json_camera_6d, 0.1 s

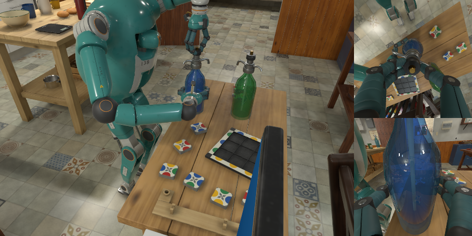R 81 -130 1194, 17 -45 88, 98 10 -14, 86, tips 0 -51 145, 12 53 147, -12 52 147. L 85 -286 1086, -1 81 59, 79 -35 50, 25, tips 0 21 145, 12 -22 146, -12 -21 146. Base. Camera 708, 1 -81 -59
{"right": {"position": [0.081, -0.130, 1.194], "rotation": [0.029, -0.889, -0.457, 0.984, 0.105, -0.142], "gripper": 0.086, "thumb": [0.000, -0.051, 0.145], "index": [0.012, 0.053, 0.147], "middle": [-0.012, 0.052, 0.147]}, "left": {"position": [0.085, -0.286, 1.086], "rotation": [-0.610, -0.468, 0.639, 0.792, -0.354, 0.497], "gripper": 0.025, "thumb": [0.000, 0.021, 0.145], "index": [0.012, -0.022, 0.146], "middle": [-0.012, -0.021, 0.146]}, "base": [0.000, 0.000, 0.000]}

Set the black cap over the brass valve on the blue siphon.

{"right": {"position": [0.081, -0.129, 1.194], "rotation": [0.029, -0.889, -0.457, 0.984, 0.105, -0.141], "gripper": 0.071, "thumb": [0.000, -0.023, 0.142], "index": [0.012, 0.029, 0.146], "middle": [-0.012, 0.029, 0.146]}, "left": {"position": [0.085, -0.283, 1.087], "rotation": [-0.309, -0.560, 0.769, 0.951, -0.176, 0.254], "gripper": 0.011, "thumb": [0.000, -0.004, 0.134], "index": [0.012, -0.002, 0.139], "middle": [-0.012, 0.000, 0.138]}, "base": [0.000, 0.000, 0.000]}
